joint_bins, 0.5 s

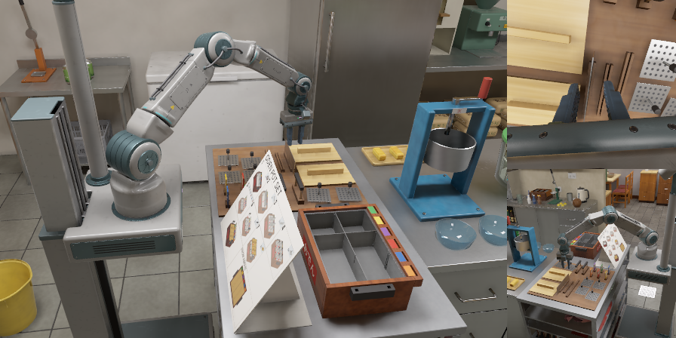R joints -43 50 -20 75 18 57 99, 589 328 141, 0 0 -100, -98 -20 0, 32. Torso joints 605. Base. Camera 228 -1004 859, 13 84 -52, 99 -15 1

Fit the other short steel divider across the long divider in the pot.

112 163 122 67 137 155 194 73 128 128 128 128
